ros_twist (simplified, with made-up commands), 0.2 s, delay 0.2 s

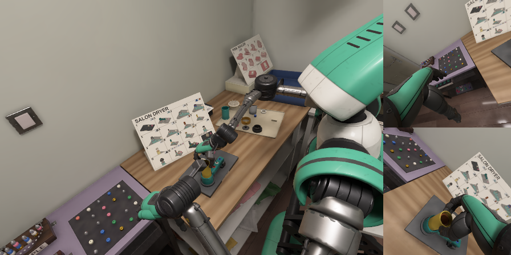R 513 100 138, 0 0 -100, 100 -1 0, 36, tips 15 21 124, 24 72 125, 6 72 125, -10 43 56, -22 42 51. L 446 429 278, 0 0 -100, -100 0 0, 96, tips 15 12 123, 21 -106 124, 4 -106 125, -13 -107 122, -28 -104 102. Base. Camera 164 602 799, 49 -64 -59, -84 -52 -15

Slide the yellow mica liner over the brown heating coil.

right_twist: {linear: {x: 0.000, y: 0.000, z: -0.005}, angular: {x: 0.00, y: 0.00, z: 0.00}}
right_gripper: {position: 0.037}
right_thumb: {thumb_x: 0.000, thumb_y: -0.036, thumb_z: 0.005}
right_index: {index_x: 0.000, index_y: 0.021, index_z: 0.000}
right_middle: {middle_x: 0.000, middle_y: 0.020, middle_z: 0.005}
right_ring: {ring_x: 0.000, ring_y: 0.000, ring_z: 0.000}
right_little: {little_x: 0.000, little_y: 0.000, little_z: 0.000}
left_twist: {linear: {x: 0.000, y: 0.000, z: 0.000}, angular: {x: 0.00, y: 0.00, z: 0.00}}
left_gripper: {position: 0.096}
left_thumb: {thumb_x: 0.000, thumb_y: 0.000, thumb_z: 0.000}
left_index: {index_x: 0.000, index_y: 0.000, index_z: 0.000}
left_middle: {middle_x: 0.000, middle_y: 0.000, middle_z: 0.000}
left_ring: {ring_x: 0.000, ring_y: 0.000, ring_z: 0.000}
left_little: {little_x: 0.000, little_y: 0.000, little_z: 0.000}
cmd_vel: {linear: {x: 0.000, y: 0.000}, angular: {z: 0.00}}
